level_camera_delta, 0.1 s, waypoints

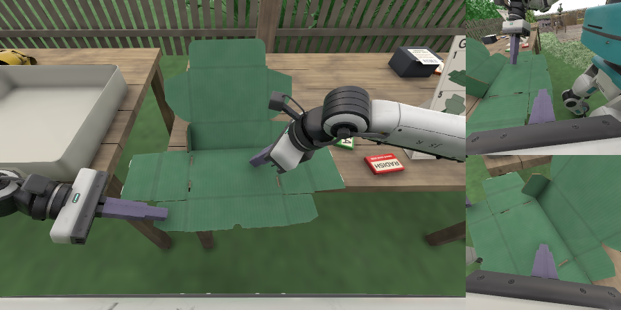R 60 426 304, -42 87 28, 55 0 83, 0. L -155 423 161, 88 48 5, 6 -1 -100, 0. Base. Head 0 53. Camera 1261, 0 80 60, 100 0 0

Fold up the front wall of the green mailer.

R465510500500515500500 L520510460500500500500 B500500500
